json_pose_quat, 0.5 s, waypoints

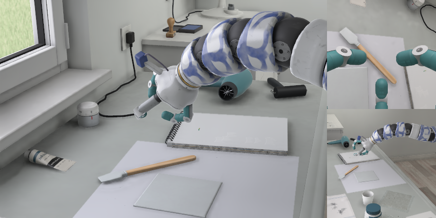R 755 -489 927, 46 -61 -64, -72 -68 12, 43, tips 0 -30 135, 25 15 132, -25 15 132. Camera 762 540 1300, -3 -94 -34, -100 4 -2
{"arm": {"position": [0.755, -0.489, 0.927], "rotation": [0.217, 0.842, -0.337, 0.363], "gripper": 0.043, "thumb": [0.000, -0.030, 0.135], "index": [0.025, 0.015, 0.132], "middle": [-0.025, 0.015, 0.132]}}

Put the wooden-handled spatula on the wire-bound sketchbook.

{"arm": {"position": [0.749, -0.504, 0.913], "rotation": [0.178, 0.921, -0.149, 0.314], "gripper": 0.030, "thumb": [0.000, -0.026, 0.131], "index": [0.015, 0.009, 0.128], "middle": [-0.015, 0.009, 0.128]}}
